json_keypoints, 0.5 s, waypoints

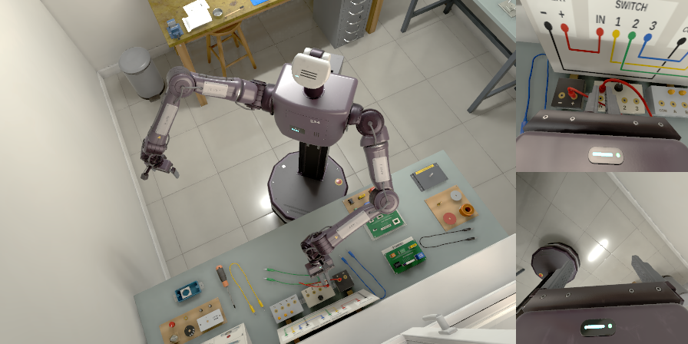R 403 -592 211, 0 0 -100, 0 -100 0, 110. L 631 248 97, 52 52 -68, 70 -72 -1, 11. Base. Camera 831 162 1729, -34 -21 -92, -33 94 -9
{"right": {"points": [403.4, -592.2, 331.1, 403.2, -526.9, 211.2, 403.2, -656.9, 210.9]}, "left": {"points": [568.1, 186.3, 177.9, 641.8, 237.0, 96.5, 620.2, 259.2, 96.7]}, "base": [0.0, 0.0, 0.000]}

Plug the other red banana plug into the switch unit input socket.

{"right": {"points": [403.4, -592.1, 331.1, 403.2, -526.8, 211.2, 403.2, -656.8, 210.9]}, "left": {"points": [564.2, 182.9, 167.1, 634.3, 237.0, 85.4, 620.5, 251.4, 85.6]}}
